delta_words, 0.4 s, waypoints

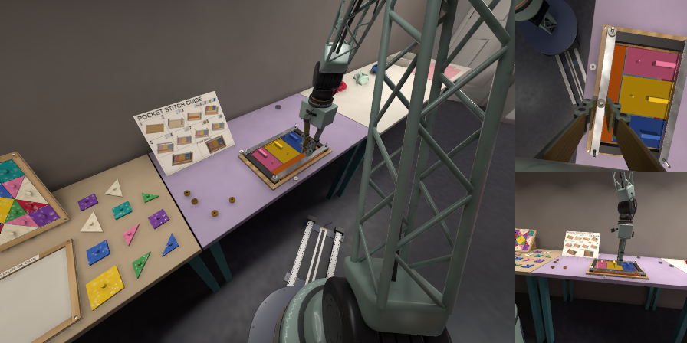R 236 595 681, -2 100 -1, -62 0 79, 20. Base. Head -13 48. Camera 705, 0 74 67, 100 0 0

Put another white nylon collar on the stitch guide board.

R right 101 down 2 away 83 tipaway 1 tipright 1 close 20 B500500500
